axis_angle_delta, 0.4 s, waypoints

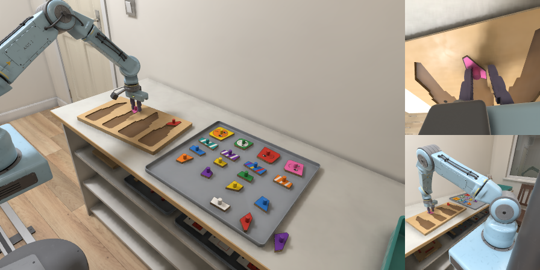R 646 82 37, 0 -1 -100, 16 -99 1, 26. Base. Camera -9 -882 637, 64 53 -55, 66 -75 4

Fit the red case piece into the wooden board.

position: -0.1 0.2 0.4; rotation: 0.81 -0.58 0.09 0.1; gripper: 2.6
